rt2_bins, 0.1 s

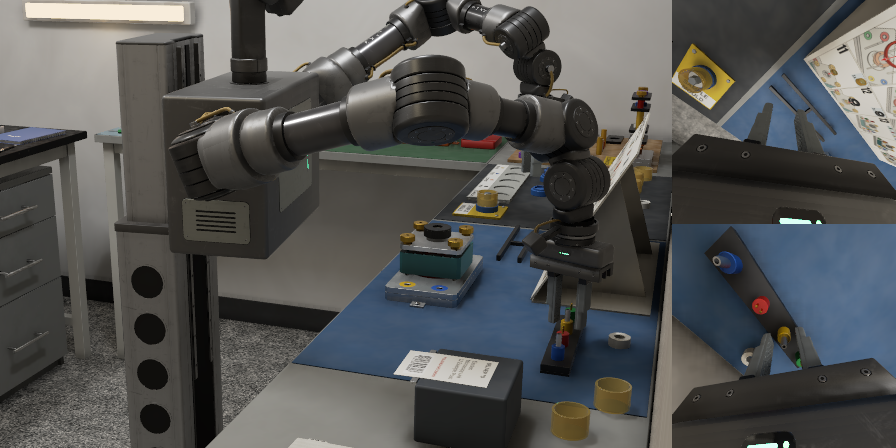R 616 -226 40, 0 1 -100, -89 45 0, 32. L 538 342 140, 0 0 -100, 46 -89 0, 32. Base. Camera 583 -1597 566, -22 94 -28, 97 23 0

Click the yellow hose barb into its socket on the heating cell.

0 128 128 126 127 128 128 181 128 128 128 128 128 128 182 128 128 128
